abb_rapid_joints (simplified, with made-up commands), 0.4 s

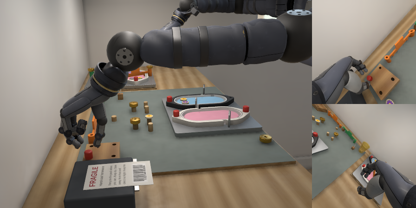R joints 87 81 -86 110 79 -56 18, 519 -371 146, 0 0 -100, 97 26 0, 34, tips 15 22 124, 24 71 126, 6 71 125, -10 40 66, -22 39 60. L joints 81 24 -77 32 84 -51 -10, 782 283 78, 0 0 -100, -97 26 0, 26, tips 15 -26 124, 24 -67 125, 6 -67 125, -10 -40 66, -21 -39 60. Torso joints 635. Base. Camera 682 869 360, -8 -94 -33, -99 10 -3
T_ROB_R: MoveAbsJ [87.4,80.9,-86.2,110.5,79.3,-55.7,17.9], v10, fine, tool0;
T_ROB_R: g_MoveTo 33.7;
T_ROB_R: Set_thumb [14.8,22.2,124.4];
T_ROB_R: Set_index [24.1,70.8,125.5];
T_ROB_R: Set_middle [6.4,71.1,125.0];
T_ROB_R: Set_ring [-9.8,40.3,65.6];
T_ROB_R: Set_little [-21.5,38.9,59.6];
T_ROB_L: MoveAbsJ [80.7,24.5,-77.1,32.4,83.9,-51.1,-10.1], v10, fine, tool0;
T_ROB_L: g_MoveTo 25.9;
T_ROB_L: Set_thumb [15.0,-26.4,124.4];
T_ROB_L: Set_index [24.1,-67.5,125.3];
T_ROB_L: Set_middle [6.2,-67.1,125.4];
T_ROB_L: Set_ring [-9.9,-40.0,66.2];
T_ROB_L: Set_little [-21.2,-38.8,59.6];
Set_torso [634.8];
Set_base [0.0,0.0,0.0];

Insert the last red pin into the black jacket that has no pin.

T_ROB_R: MoveAbsJ [87.4,80.8,-86.2,110.5,79.3,-55.7,17.9], v10, fine, tool0;
T_ROB_R: g_MoveTo 33.6;
T_ROB_R: Set_thumb [15.0,22.2,124.0];
T_ROB_R: Set_index [24.1,70.9,125.5];
T_ROB_R: Set_middle [6.5,71.0,125.0];
T_ROB_R: Set_ring [-9.8,40.4,65.2];
T_ROB_R: Set_little [-21.2,39.0,59.1];
T_ROB_L: MoveAbsJ [79.4,23.7,-76.7,30.9,83.9,-49.7,-11.2], v40, fine, tool0;
T_ROB_L: g_MoveTo 25.8;
T_ROB_L: Set_thumb [15.1,-26.8,124.4];
T_ROB_L: Set_index [24.1,-67.5,125.2];
T_ROB_L: Set_middle [6.7,-67.6,124.8];
T_ROB_L: Set_ring [-10.0,-40.1,65.4];
T_ROB_L: Set_little [-20.9,-38.8,59.6];
